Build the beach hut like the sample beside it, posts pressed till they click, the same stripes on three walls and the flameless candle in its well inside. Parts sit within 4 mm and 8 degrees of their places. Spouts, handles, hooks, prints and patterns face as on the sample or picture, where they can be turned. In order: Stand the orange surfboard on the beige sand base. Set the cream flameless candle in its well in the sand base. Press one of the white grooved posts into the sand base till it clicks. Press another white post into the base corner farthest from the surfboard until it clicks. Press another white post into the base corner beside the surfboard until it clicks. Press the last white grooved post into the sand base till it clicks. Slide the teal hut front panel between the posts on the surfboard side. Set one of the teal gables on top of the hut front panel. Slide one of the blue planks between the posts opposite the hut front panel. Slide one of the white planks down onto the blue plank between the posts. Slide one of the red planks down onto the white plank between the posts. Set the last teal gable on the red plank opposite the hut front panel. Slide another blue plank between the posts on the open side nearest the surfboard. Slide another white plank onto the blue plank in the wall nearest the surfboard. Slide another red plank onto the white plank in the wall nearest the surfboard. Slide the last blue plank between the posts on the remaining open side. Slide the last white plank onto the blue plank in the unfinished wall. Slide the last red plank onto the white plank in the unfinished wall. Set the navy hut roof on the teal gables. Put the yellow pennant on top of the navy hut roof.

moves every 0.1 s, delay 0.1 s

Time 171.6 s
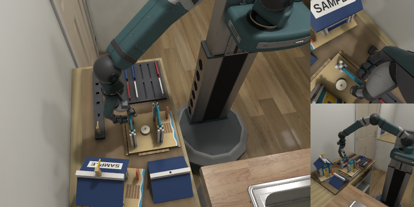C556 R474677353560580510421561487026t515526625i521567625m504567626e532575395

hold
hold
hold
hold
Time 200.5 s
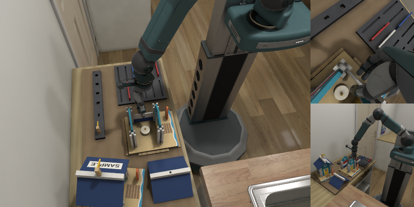C556 R484692370513579441478561577023t515528625i521566625m504565625e537561404

R497448506499494503500
R497448507499492503500
R496456509500489503500
R494467511500487504500t500505500i500497500m500496500
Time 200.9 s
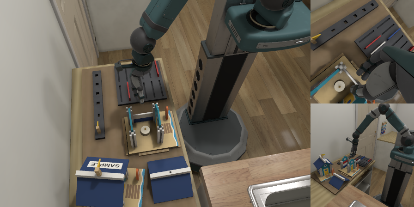C556 R483671373515579441468560573023t515528625i521566625m504565625e546549410

R493485513500484506500
R492500515500482507500i500496500
R492511515501482508500i500501500m501500500
R492517515501482508500i500501500m501500500
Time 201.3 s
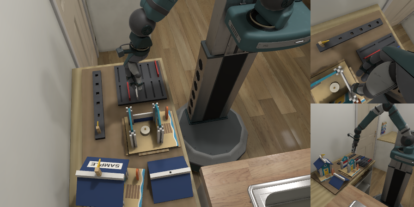C556 R481666379522581446446556563015t515532625i521563625m504562625e547547414

R493520515502482508500t500501499i500501500
R493522516503483508500i500499500m500499500
R493523515503483508500
R493523515504483508500m499500500
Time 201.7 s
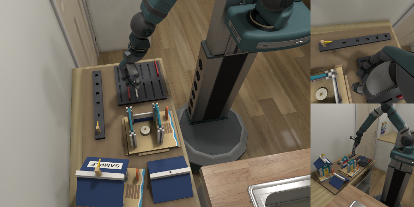C556 R478675385525585455425547547014t516533624i521563625m505562625e542551416

R493522515504483509500
R493522515505483509500
R493521515505483508500
R494521514506483508500
